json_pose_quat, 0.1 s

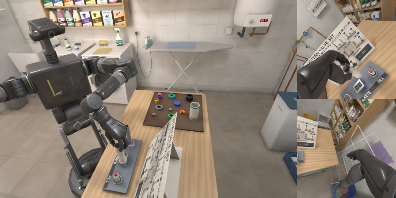R 544 -271 1319, 0 0 -100, 100 0 0, 96, tips 15 -12 123, 21 106 124, 4 106 125, -13 107 122, -28 104 102. L 582 68 1071, 0 1 -100, -90 -43 0, 24, tips 15 -26 124, 24 -65 126, 6 -64 125, -10 -43 56, -22 -42 51. Base. Camera 1071 -82 1654, -68 46 -57, 59 80 -6
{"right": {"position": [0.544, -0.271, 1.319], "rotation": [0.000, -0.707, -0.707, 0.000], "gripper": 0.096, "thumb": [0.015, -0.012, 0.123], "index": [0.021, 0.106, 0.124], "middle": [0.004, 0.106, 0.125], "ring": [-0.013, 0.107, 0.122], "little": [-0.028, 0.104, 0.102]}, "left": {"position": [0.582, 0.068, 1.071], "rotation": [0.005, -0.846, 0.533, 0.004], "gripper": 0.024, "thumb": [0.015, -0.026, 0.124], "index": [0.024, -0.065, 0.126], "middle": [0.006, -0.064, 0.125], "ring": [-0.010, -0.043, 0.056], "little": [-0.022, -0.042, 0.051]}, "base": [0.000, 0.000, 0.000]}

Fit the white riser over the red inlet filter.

{"right": {"position": [0.544, -0.272, 1.318], "rotation": [0.000, -0.707, -0.707, 0.001]}, "left": {"position": [0.593, 0.027, 1.062], "rotation": [0.001, -0.842, 0.539, 0.002], "gripper": 0.008, "thumb": [0.016, -0.045, 0.119], "index": [0.023, -0.054, 0.123], "middle": [0.006, -0.058, 0.123], "little": [-0.021, -0.041, 0.052]}}
